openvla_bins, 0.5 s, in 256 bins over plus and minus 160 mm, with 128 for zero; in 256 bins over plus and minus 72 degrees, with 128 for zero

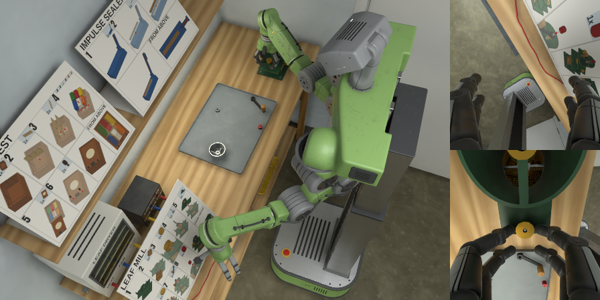R 194 -398 1919, 7 52 85, 91 32 -27, 30, tips 18 -23 146, 18 23 146, -18 23 146, -18 -23 146. L -12 370 1455, 8 51 86, -55 -69 47, 126, tips 18 74 147, 18 -74 147, -18 -74 147, -18 74 147. Base. Camera 1580, -8 -51 -85

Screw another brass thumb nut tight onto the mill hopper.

127 127 129 129 135 139 39 128 132 128 128 125 128 128 125 128 128 132 128 128 128 128 128 128 128 255 128 128 128 128 128 128 128 128 128 128 128 128 128 128 128
